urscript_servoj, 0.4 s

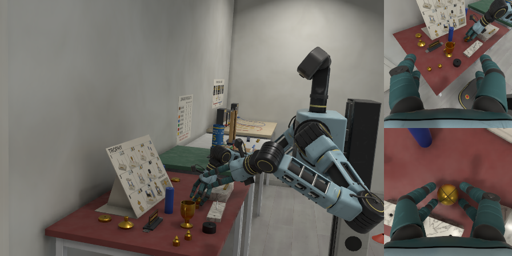R joints 34 27 -51 104 31 -82 120, 506 -70 41, 39 17 -91, 40 -91 0, 42, tips 19 -29 131, 19 29 131, -19 29 131, -19 -29 131. L joints -45 34 65 139 -70 75 -131, 335 325 258, 62 -62 -49, -68 -73 6, 112, tips 19 66 131, 19 -66 131, -19 -66 131, -19 66 131. Torso joints 643. Base. Camera 167 1550 587, 23 -96 -14, -97 -24 6
servoj([0.5945, 0.4731, -0.8988, 1.8195, 0.5490, -1.4230, 2.0884]) # right
rq_move(159) # right
set_thumb([0.019, -0.029, 0.131]) # right
set_index([0.019, 0.029, 0.131]) # right
set_middle([-0.019, 0.029, 0.131]) # right
set_ring([-0.019, -0.029, 0.131]) # right
servoj([-0.7795, 0.5877, 1.1278, 2.4198, -1.2143, 1.3123, -2.2786]) # left
rq_move(0) # left
set_thumb([0.019, 0.066, 0.131]) # left
set_index([0.019, -0.066, 0.131]) # left
set_middle([-0.019, -0.066, 0.131]) # left
set_ring([-0.019, 0.066, 0.131]) # left
set_torso([0.643])
set_base([0.000, 0.000, 0.0000])

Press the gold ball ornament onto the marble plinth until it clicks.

rq_move(186) # right
set_thumb([0.019, -0.022, 0.131]) # right
set_index([0.019, 0.022, 0.131]) # right
set_middle([-0.019, 0.022, 0.131]) # right
set_ring([-0.019, -0.022, 0.131]) # right
